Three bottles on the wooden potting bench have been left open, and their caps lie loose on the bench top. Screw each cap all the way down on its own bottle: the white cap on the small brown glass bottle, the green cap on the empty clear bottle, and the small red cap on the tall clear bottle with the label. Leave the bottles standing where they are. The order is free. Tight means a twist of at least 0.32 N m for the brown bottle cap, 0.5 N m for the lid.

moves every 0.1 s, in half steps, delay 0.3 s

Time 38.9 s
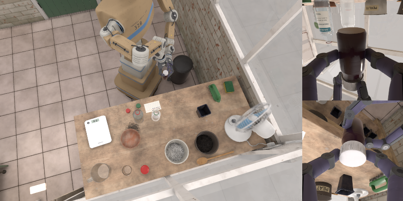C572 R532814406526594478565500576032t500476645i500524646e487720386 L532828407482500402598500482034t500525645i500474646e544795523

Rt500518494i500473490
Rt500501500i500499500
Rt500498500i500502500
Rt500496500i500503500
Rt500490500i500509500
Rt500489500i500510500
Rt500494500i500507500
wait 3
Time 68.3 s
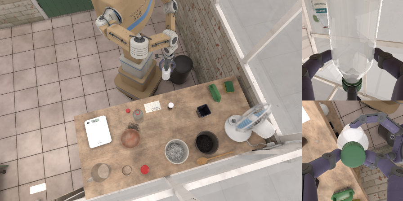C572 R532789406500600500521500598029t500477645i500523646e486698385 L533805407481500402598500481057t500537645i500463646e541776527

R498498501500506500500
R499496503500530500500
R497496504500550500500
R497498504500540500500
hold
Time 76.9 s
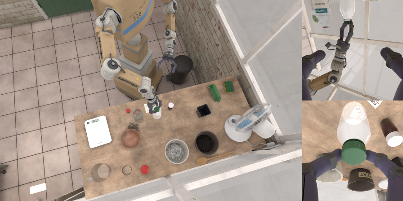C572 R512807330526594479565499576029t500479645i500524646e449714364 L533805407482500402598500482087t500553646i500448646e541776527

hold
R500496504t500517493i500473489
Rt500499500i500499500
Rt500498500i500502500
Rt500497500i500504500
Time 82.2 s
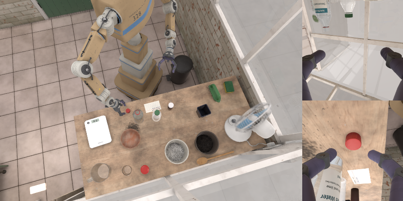C572 R452837340534594500501500600049t500467646i500532646e408724369 L533805407482500402598500482087t500553646i500448646e541776527

hold
R499496503
R501502502
R505512502
R511526504
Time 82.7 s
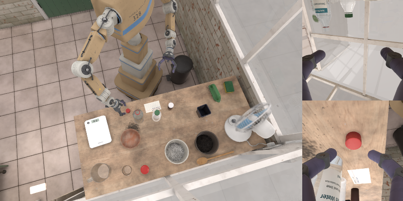C572 R452837340534594500501500600049t500467646i500532646e408724369 L533805407482500402598500482087t500553646i500448646e541776527

R518544505e544534489
R519550506e543544492
R517544507e535540498
R512528505e522532500
R504510504e510516502
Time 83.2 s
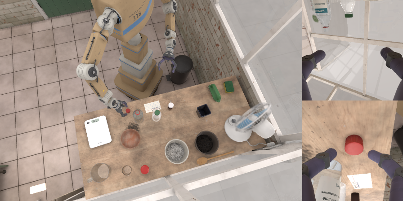C572 R455845340534594500501500600049t500467646i500532646e414728367 L533805407482500402598500482087t500553646i500448646e541776527

Re503508501
hold
hold
hold
Rt500505500i500495500
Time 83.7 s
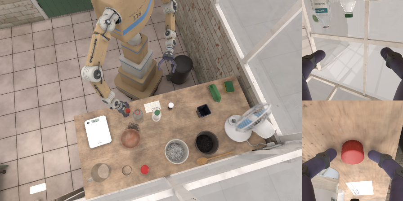C572 R457850341534594500501500600049t500467646i500532646e418734367 L533805407482500402598500482087t500553646i500448646e541776527

hold
Rt500505500i500495500
Rt500505500i500495500
Rt500505500i500495500
Rt500505500i500495500
Rt500505500i500495500
Rt500504499i500495499
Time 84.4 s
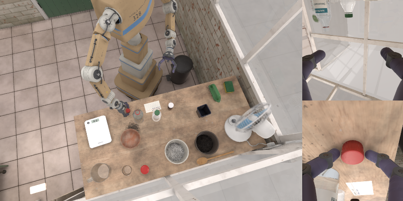C572 R457850341534594500501500600037t500473646i500527646e418734367 L533805407482500402598500482087t500553646i500448646e541776527

Rt500509497i500485495
Rt500515494i500476491
Rt500517493i500474489
Rt500518493i500473489
hold
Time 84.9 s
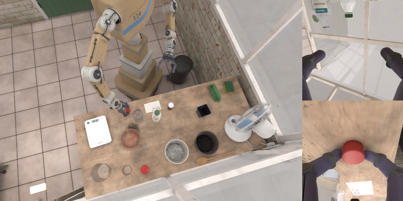C572 R457850341534594500501500600029t500477646i500523646e418734367 L533805407482500402598500482087t500553646i500448646e541776527

Ri500473489
Rt500518493i500472488
R499490503t500519493i500471488 Lt500504500i500495500
R499478503
R502454504500498500500 L498498505
R506428504500496500500
R513406503500492500500 Lt500501500
R520390504502488499500
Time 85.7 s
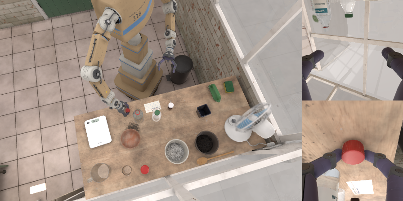C572 R457848341534594499501500600027t500478645i500522646e417733367 L533805407482500402598500482094t500555646i500445647e541776527

R527378505502484499500
R529366505500482500500
R530366503501482502500
R530366497503482501500
R532374480503480501500
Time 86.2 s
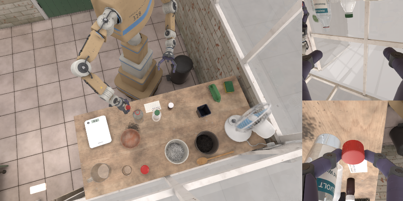C572 R461824341535594502493500600027t500478645i500522646e405722370 L533806407482500402598500482096t500557646i500444646e541776527

R533392459501480502500
R540416446503482501500
R548444440503484501500e614470464
R549466446500488500500e615466474
R539480458497492499500e596472486
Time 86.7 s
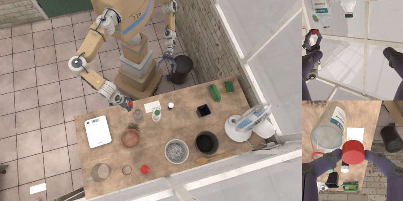C572 R468795338534594507478501598027t500478645i500522646e408718368 L533805407482500402598500482096t500557646i500444646e541776527

R523492479498496501500e566482494
Re532492497
hold
R498498505
hold
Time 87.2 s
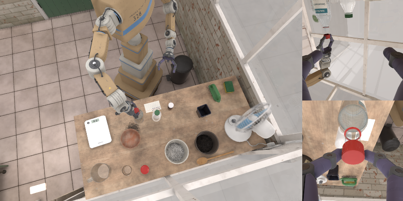C572 R479785324532594512467499594027t500478645i500522646e431711363 L533806407482500402598500482096t500557646i500444646e541776527

hold
hold
hold
R497498508
hold
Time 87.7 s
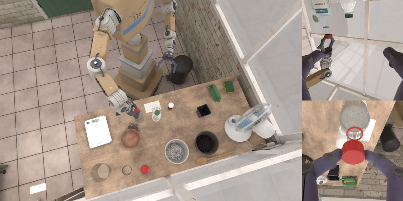C572 R479785323532594511467500594027t500478645i500522646e432711363 L533806407482500402598500482096t500557646i500444646e541776527

R497496508
hold
hold
R499506507
R499516507
